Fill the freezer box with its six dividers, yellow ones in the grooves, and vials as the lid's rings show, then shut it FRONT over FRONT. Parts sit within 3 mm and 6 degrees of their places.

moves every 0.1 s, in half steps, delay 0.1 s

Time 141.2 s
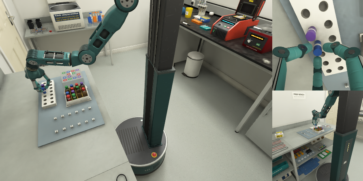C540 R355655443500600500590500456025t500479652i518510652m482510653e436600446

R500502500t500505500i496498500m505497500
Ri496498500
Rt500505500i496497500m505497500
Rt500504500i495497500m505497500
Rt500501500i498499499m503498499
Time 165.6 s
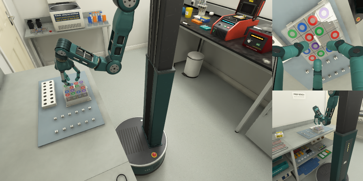C540 R405638439506600503580497440041t500471652i525514653m475514653e467616447

hold
hold
hold
hold
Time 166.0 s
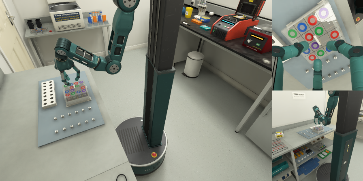C540 R405637439506600503580497440041t500471652i525514653m475514653e467616446

hold
hold
hold
hold
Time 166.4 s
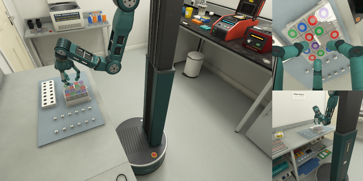C540 R405637439507600503580497440041t500471652i525514653m475514653e467616446

done
